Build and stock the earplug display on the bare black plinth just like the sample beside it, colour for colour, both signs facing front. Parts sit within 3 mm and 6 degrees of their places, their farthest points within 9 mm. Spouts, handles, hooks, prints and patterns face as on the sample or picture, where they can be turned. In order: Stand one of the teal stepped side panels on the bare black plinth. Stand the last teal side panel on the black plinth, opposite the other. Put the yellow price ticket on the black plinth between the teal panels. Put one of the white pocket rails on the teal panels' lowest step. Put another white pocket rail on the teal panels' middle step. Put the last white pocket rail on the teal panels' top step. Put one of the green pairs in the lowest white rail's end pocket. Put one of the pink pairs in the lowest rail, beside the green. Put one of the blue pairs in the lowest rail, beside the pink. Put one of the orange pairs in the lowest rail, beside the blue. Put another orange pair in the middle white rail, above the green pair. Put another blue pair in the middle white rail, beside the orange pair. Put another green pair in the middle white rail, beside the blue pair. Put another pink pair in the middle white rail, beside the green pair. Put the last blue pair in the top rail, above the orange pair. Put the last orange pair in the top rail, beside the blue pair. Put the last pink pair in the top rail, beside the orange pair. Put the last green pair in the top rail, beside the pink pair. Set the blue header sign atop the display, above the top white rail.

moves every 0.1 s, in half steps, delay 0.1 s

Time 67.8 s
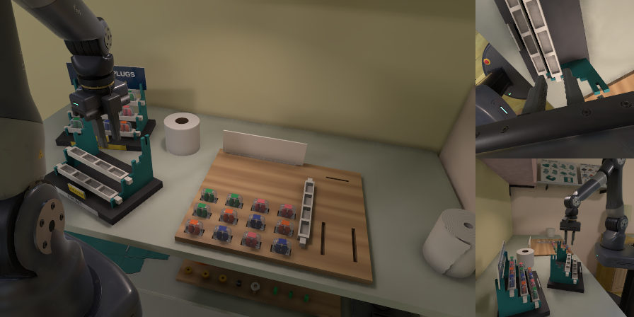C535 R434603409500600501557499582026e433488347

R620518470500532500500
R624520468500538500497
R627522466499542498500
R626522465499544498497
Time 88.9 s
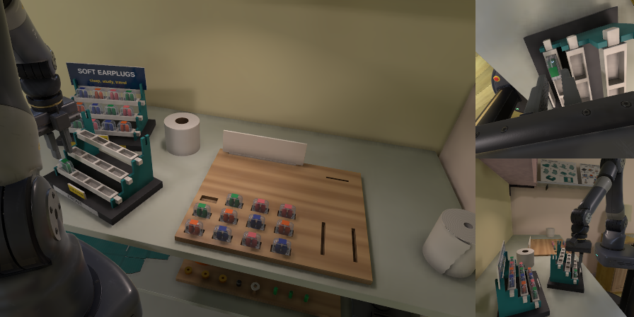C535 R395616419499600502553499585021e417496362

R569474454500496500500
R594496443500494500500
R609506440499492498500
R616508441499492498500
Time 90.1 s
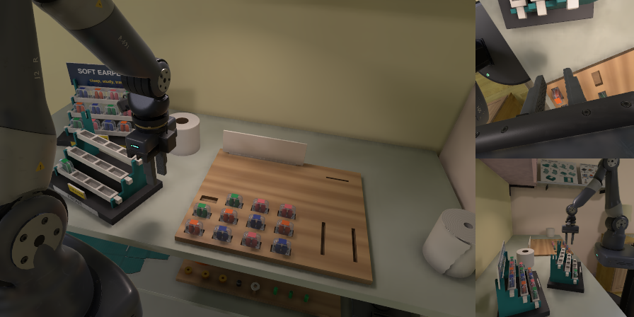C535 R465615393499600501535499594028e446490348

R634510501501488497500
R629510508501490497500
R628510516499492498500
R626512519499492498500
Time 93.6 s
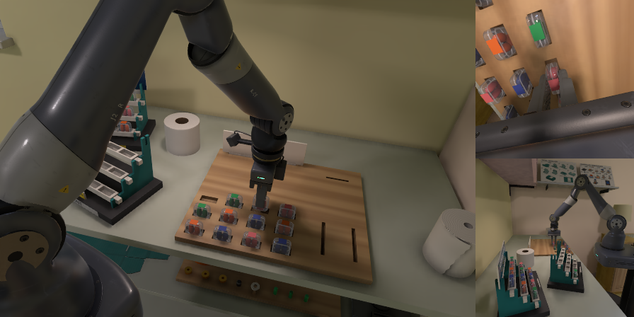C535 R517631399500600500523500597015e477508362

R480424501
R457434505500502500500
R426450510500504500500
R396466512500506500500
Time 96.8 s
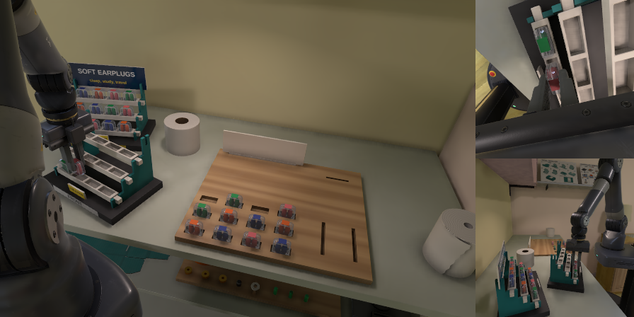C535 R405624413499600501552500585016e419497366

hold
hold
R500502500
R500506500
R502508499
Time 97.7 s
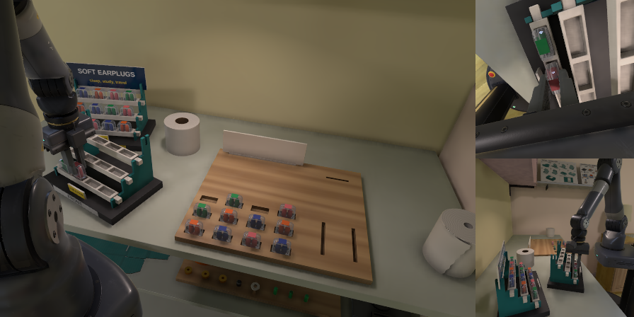C535 R405628413499600501552500585016e418499368

R502510499
R501506497
hold
hold
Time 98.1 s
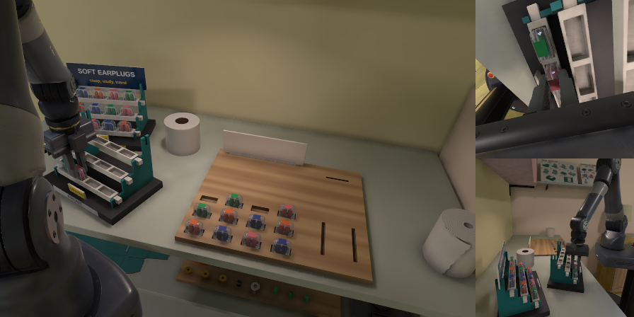C535 R405629413499600501552499585016e418500370

R502500499500500500510
R502500499500500500506
hold
hold
hold
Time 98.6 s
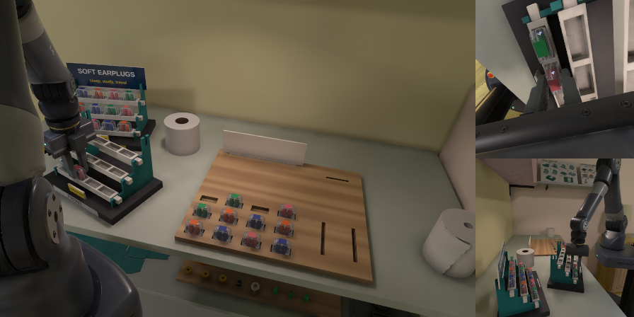C535 R405630413500600501552500585022e418500370

hold
R502484499
R502466499
R502444499
R504426498
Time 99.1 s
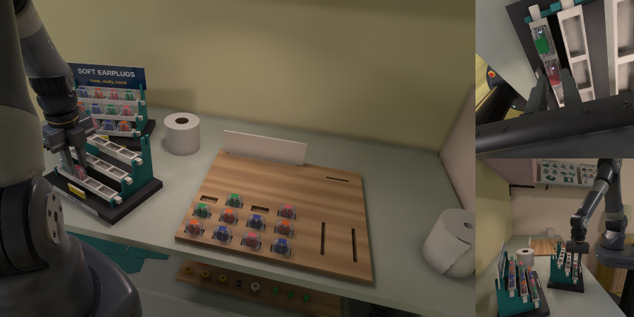C535 R405622413499600501552499585022e419497365

R519430492
R539444484500498500507
R568474471500494500500
R598496459500492500500
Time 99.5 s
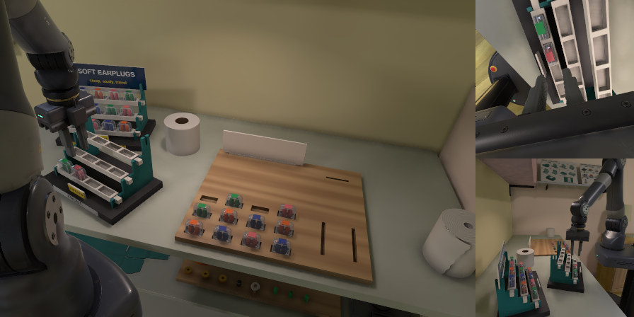C535 R413611410499600501550499586029e425491353

R611508453500490500500
R616510450499488498500
R620512450499486498500
R622512449499486498500
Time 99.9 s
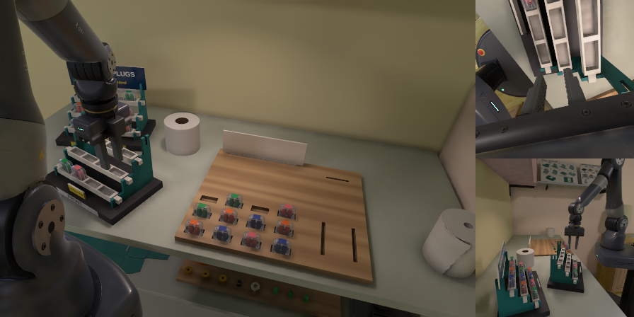C535 R438613400499600501543499590029e434488348

R620512450499486498500
R620512450499484498500
R620512450499484498500
R621512447499486498500
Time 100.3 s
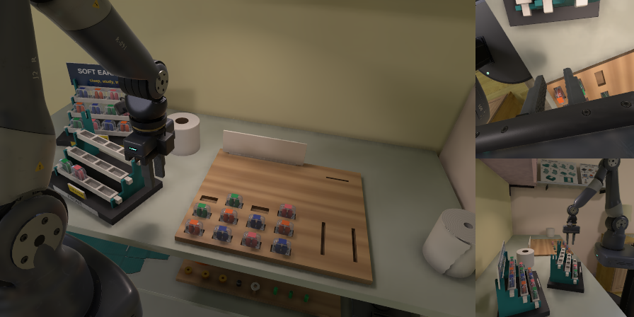C535 R464616389499600501532500595029e444489345

R620512450501488497500
R615514452501488497500
R604524456499490498500
R580532467499494498500
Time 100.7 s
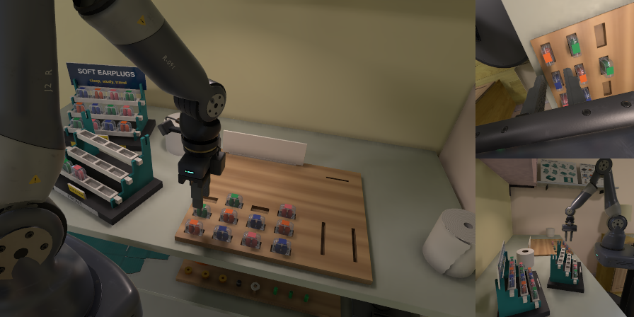C535 R489619379499600501524499597029e456491345

R550538480499496498500
R523538492
R508524498
hold
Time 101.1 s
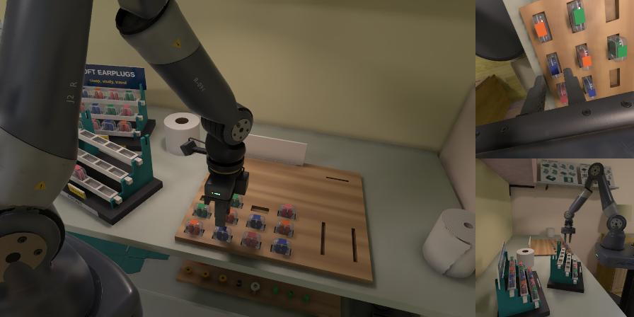C535 R496627376500600500523500597029e465495348

R499500498
hold
hold
hold
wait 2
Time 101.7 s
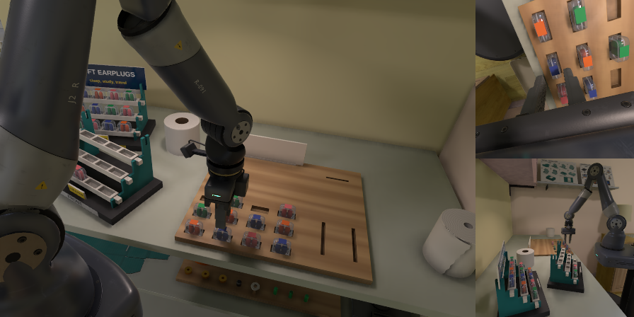C535 R496627376500600500523500597029e464495348

R498500501
hold
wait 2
R501512497
R501524497
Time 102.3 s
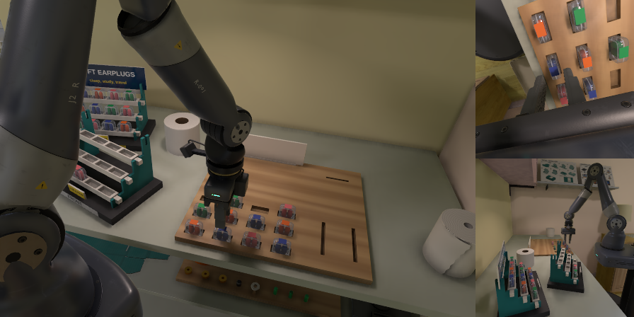C535 R496628376500600501523499597029e465496349

R501532497
R501532497
R499530498
R499524498500500500497
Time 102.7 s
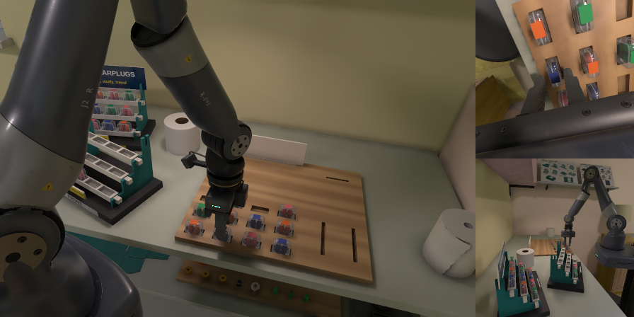C535 R496635376500600500523500597029e470500353

R500516500500500500496
R500508500
R500504500502500499497
hold
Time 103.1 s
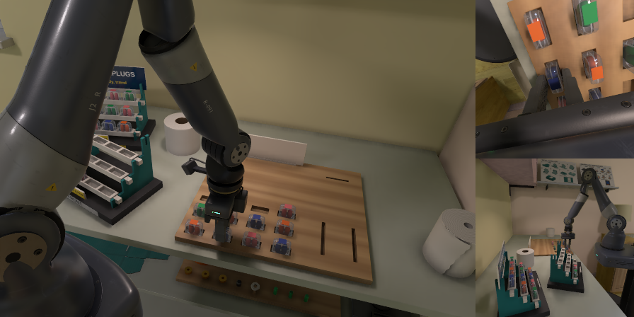C535 R496637376500600501523499597022e472501355

R499500498500500500497
hold
R500498500500500500497
hold
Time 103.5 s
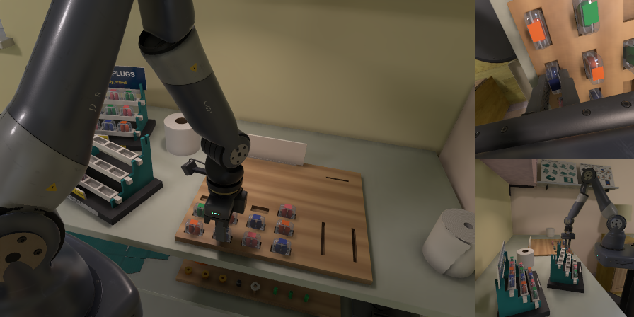C535 R496637376500600501523499597016e472501355

R500496500500500500497
R499486498
R499472498
R500450500500500500496
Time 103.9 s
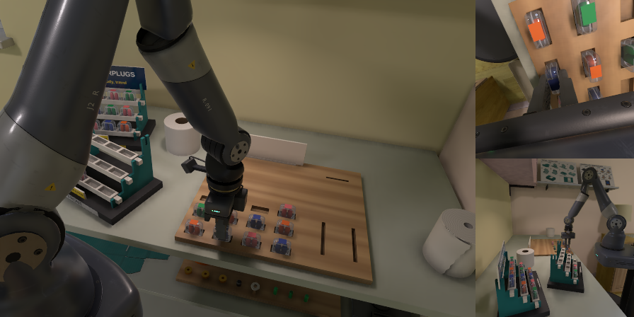C535 R496634376500600501523499597015e470499353

R498432501500500500509
R485428506500502500500
R465434512500504500500
R435458523500506500500
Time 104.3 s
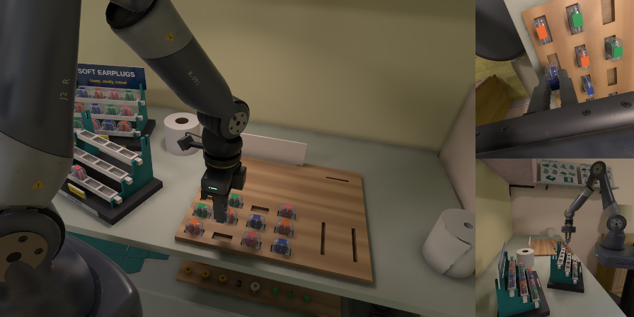C535 R492620377500600501524499597016e458491345

R408476535500508500500
R393488541501510502500
R387490544501512502500
R387490544501516502500
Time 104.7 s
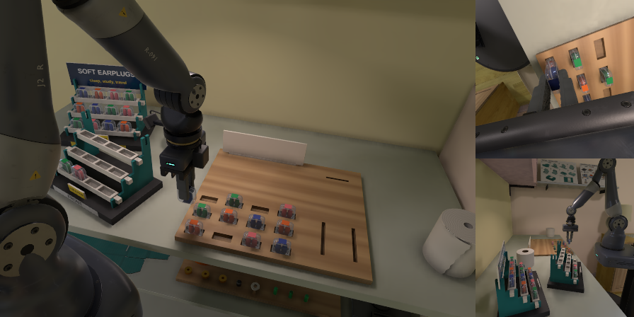C535 R470616386501600501531499595016e445488344

R385490543501516502500
R386490545501516502500
R384492546501516502500
R383494544501516502500
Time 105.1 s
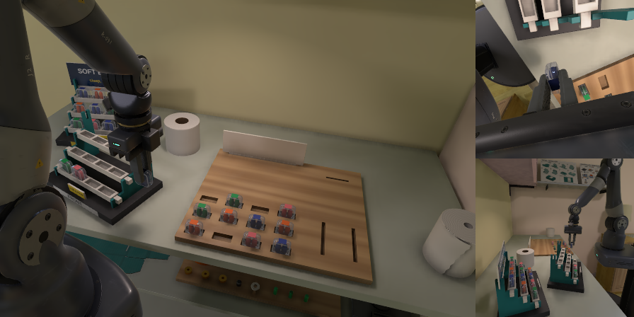C535 R445614396501600501543499590016e436488345

R387496542501514502500
R394500543502512504500
R401508539499510503500
R426528528499506503500
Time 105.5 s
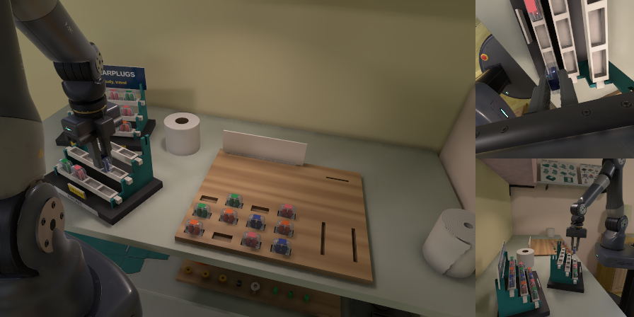C535 R421614404500600501551499586016e428490352

R455548517501504502500
R480552509
R495544503
R502522499
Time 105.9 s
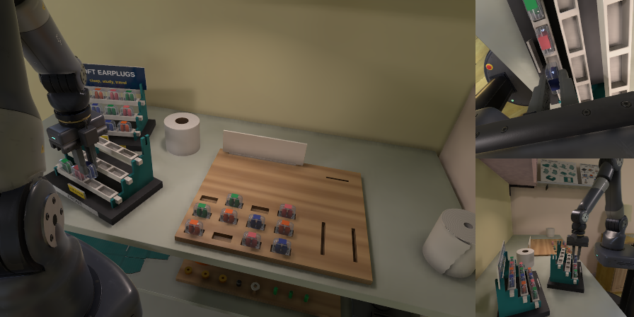C535 R415624407500600501553499585016e424495362

hold
R501500497
hold
hold
R502502499
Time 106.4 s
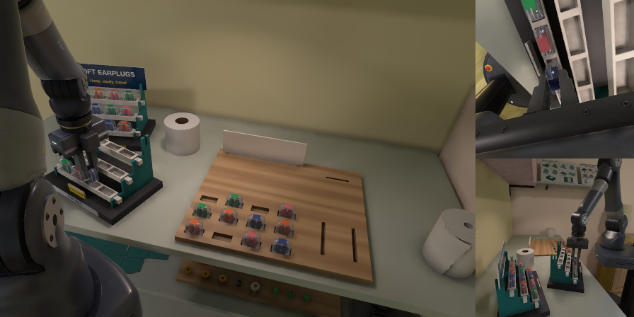C535 R415625407500600501553499585016e424495362

R502506499
R502508499
R501508497
R501512497
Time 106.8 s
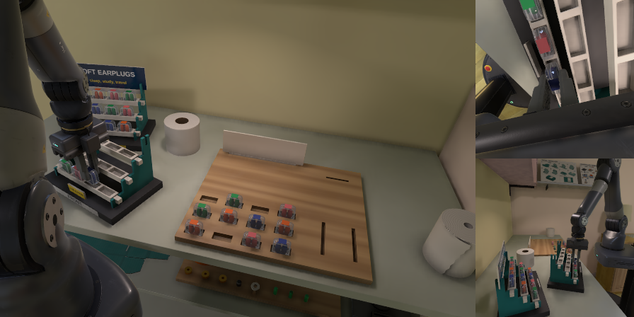C535 R415626407500600501553499585016e423496364

R502514499
R502514499
R502512499
hold
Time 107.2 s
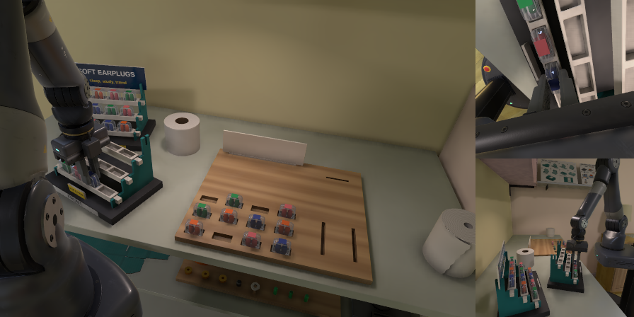C535 R415630407500600501553499585016e423497367

hold
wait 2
R499500498500500500510
R499500498500500500506
hold
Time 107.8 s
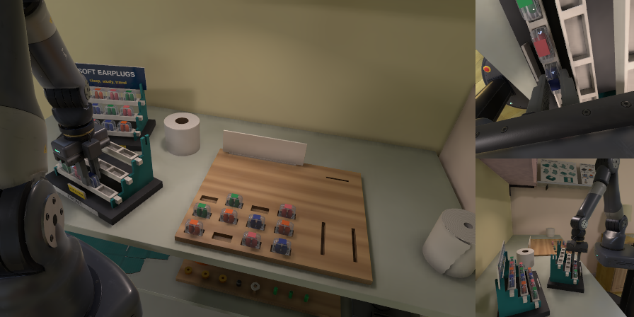C535 R415630407500600501553499585022e423497367

R502500499
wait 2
R502484499
R500466500
R500442500
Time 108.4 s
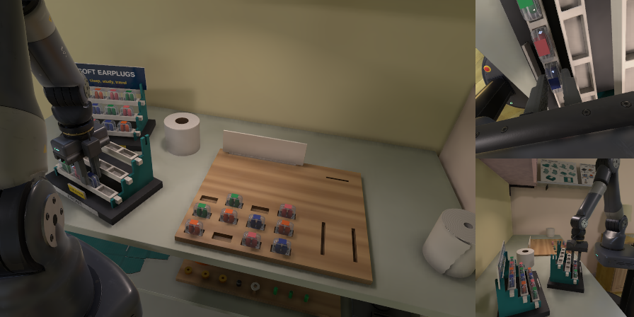C535 R415626407500600501553499585022e423496364

R504428498
R518430491500498500500
R539446484500496500507
R570474470500492500500
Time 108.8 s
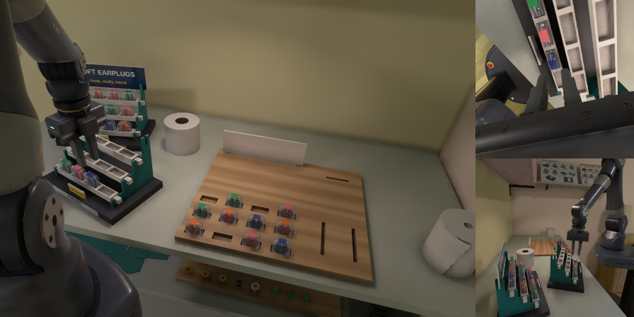C535 R419612405500600501551499586023e427490351

R596500458500488500500
R609514453500486500500
R614518451499482498500
R619518448499478498500
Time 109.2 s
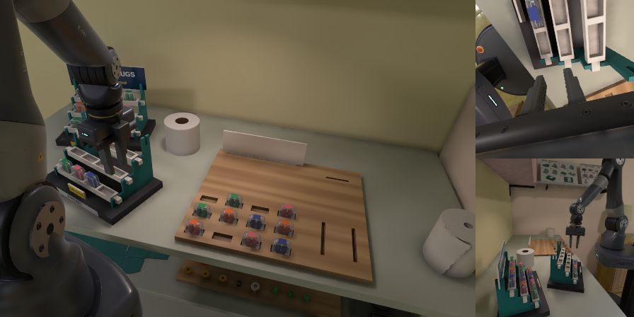C535 R442614396499600501542499591029e435488346

R618516449500480500500
R622518449500480500500
R616520450499482498500
R604526454499486498500
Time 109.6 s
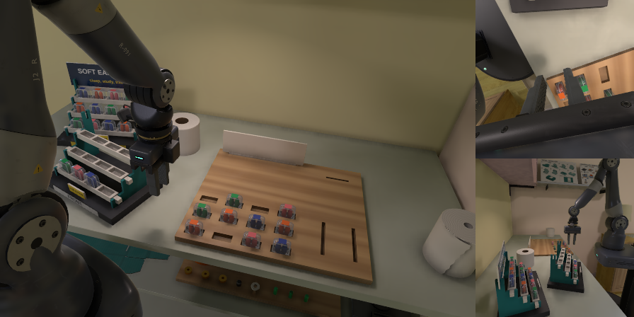C535 R467618385499600501528500596029e446489345

R585534464501490497500
R555540475501494497500
R524538490499496498500
R508526498
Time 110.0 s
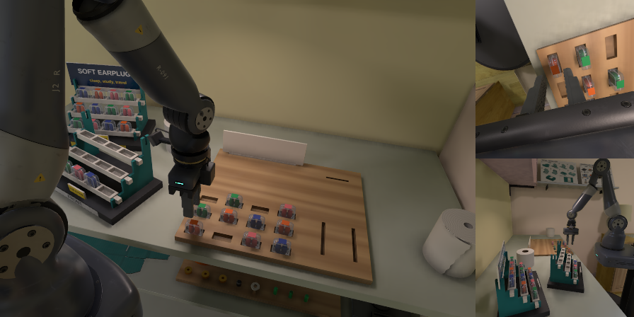C535 R480626379499600501523499597029e456492349

hold
hold
hold
R501512497
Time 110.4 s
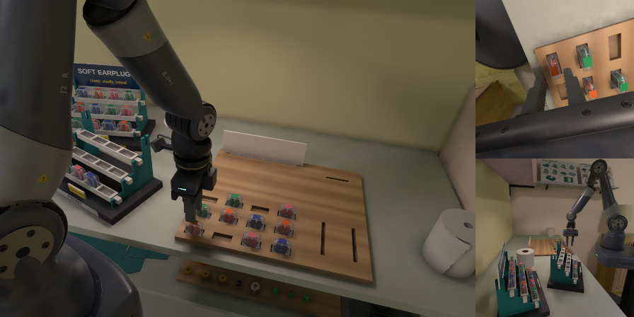C535 R480627380500600501522499597029e457493350

R501524497
R500532500
R500532500
R499528498
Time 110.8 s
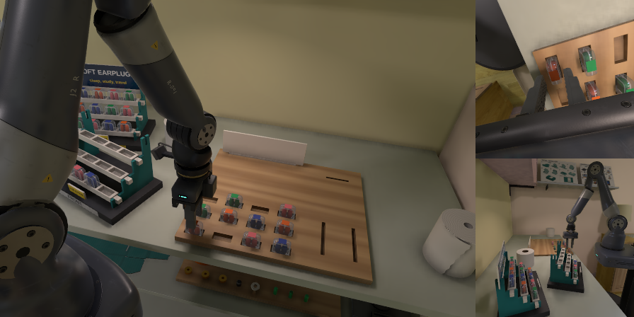C535 R480633380500600501522499597029e461497355

R499524498500500500497
R499516498500500500496
R501508497
R502504499502500499497
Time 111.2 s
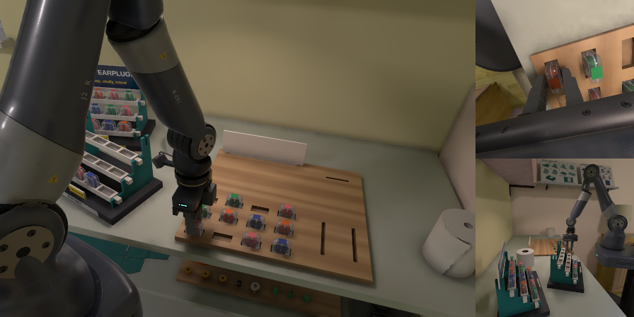C535 R480637379499600500522500597025e463499358

hold
R499498498500500500497
R499498498
R499500498500500500497
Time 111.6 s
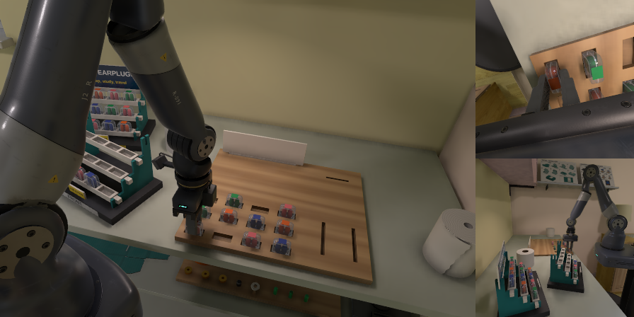C535 R480637379500600501523499597019e463499358

R500500500
R500498500500500500497
R500486500
R500470500
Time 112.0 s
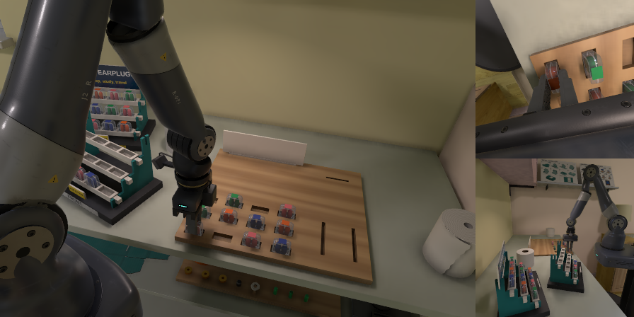C535 R480636380500600501523499597015e463498358

R499450498502500499496
R494436501500502500509
R473438510500504500500
R450446520500506500500
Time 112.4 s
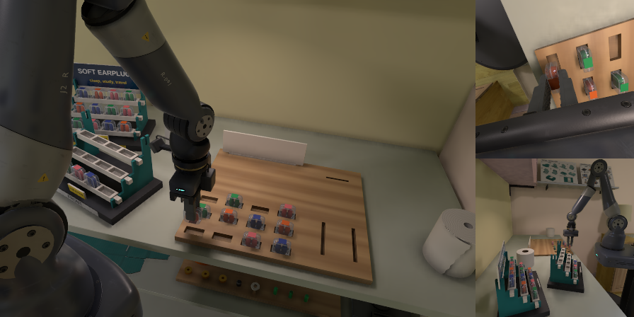C535 R478624380500600501524499597016e453491348

R421460531500512500500
R398474538498518501500
R389480543499520503500
R389480543501522502500
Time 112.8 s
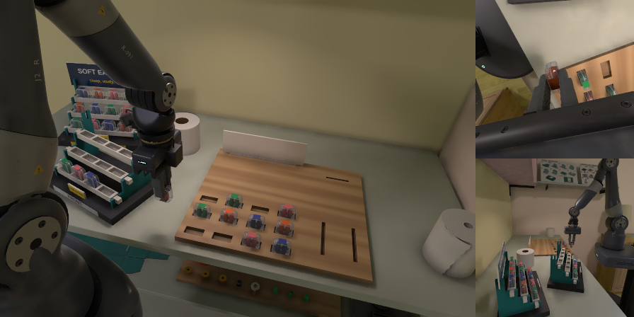C535 R457617388501600500535499594016e441488345

R391478542501522502500
R389478543501522502500
R403488538501518502500
R419500532502512504500
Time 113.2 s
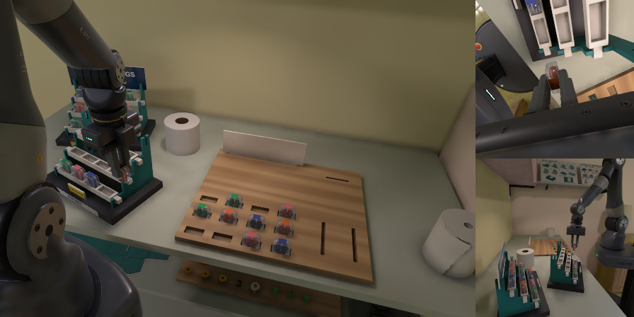C535 R434613397501600501549499587016e432488346

R445528520502506504500
R470550511501504502500
R488554504
R498542501
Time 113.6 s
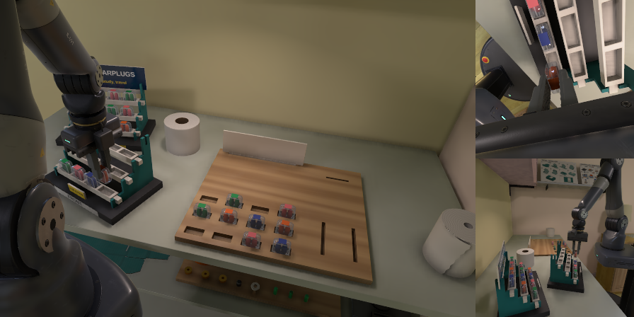C535 R425621400500600501552499585016e429491356

R500522500
R502506499
R501500497
hold
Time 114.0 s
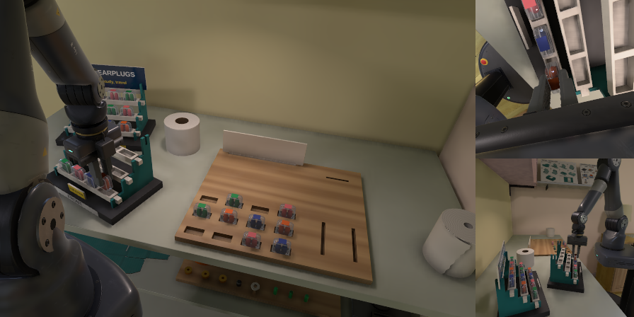C535 R425624400500600501552499585016e429493359

hold
R502502499
R502508499
R501510497
R499508498
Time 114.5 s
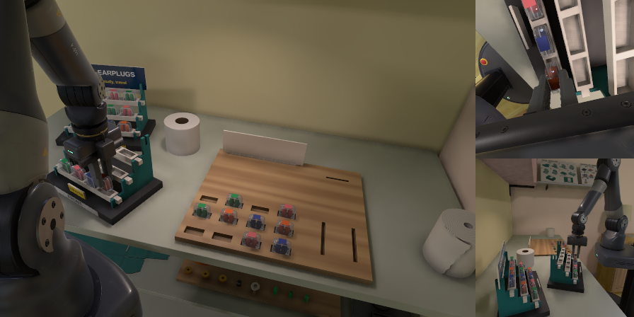C535 R425626400500600501552499585016e429493360

R500510500
R502512499
R502514499
R502512499
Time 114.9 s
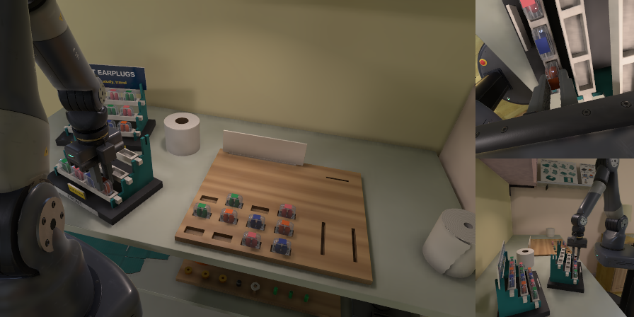C535 R425628400500600501552499585016e429495363

hold
R501502497
hold
hold
R501502497498500501510
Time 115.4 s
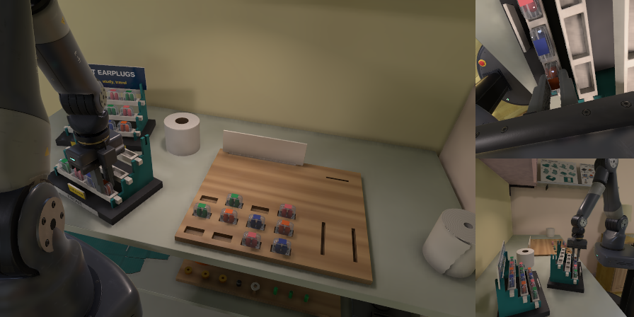C535 R425629400500600502553499585016e429495363

R501502497498500501506
hold
hold
R500498500
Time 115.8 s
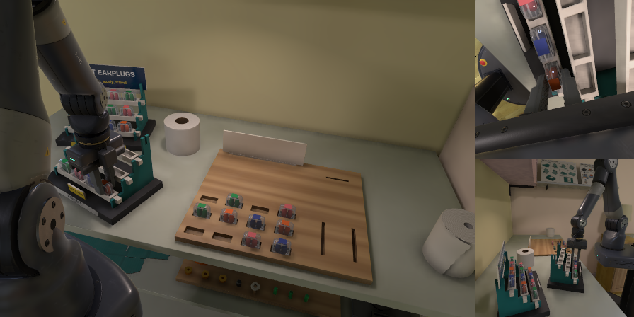C535 R425630400499600501553500585022e429495364

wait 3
R502486499
R500470500
R500450500
R504436498
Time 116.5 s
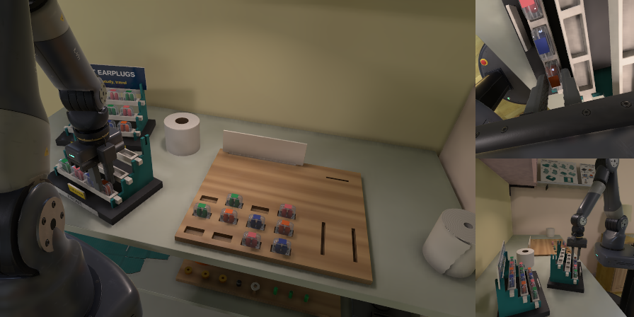C535 R425625400499600501553500585022e429492358

R514432497
R528440494500498500507
R556464491500494500500
R584492487500492500500
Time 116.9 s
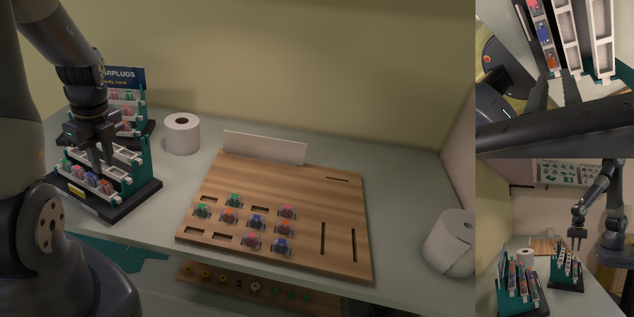C535 R430612400499600501551499586029e432488346

R604508483500488500500
R614514480499484498500
R618516480499484498500
R621516481499482498500
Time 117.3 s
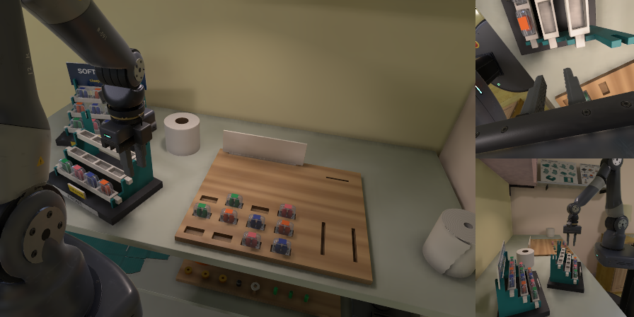C535 R452613396499600501543500590029e440489347

R620516479499482498500
R620516479501482497500
R619516480502482499500
R614518480500486500500
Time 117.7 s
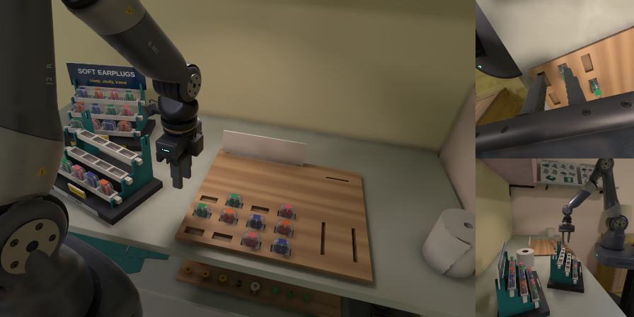C535 R479617392499600501530499595029e453492350

R595526483499490498500
R573536488501492497500
R544540493
R519536497
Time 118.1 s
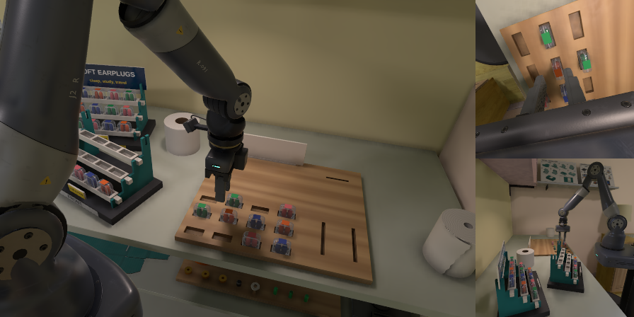C535 R498623389499600501523499597029e465497354

R504520500499500498500
hold
R499500498
hold
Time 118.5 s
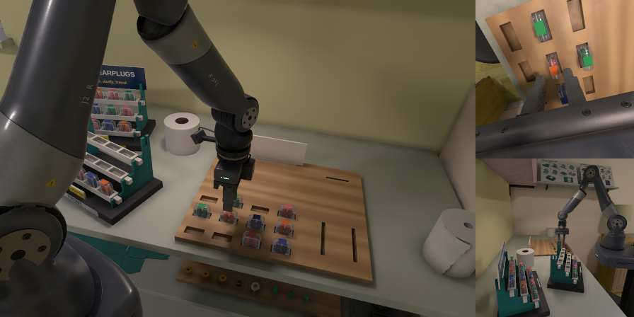C535 R499627389500600501523499597029e466499355

R500500500
R500510500
R499524498
R499532498
R499532498
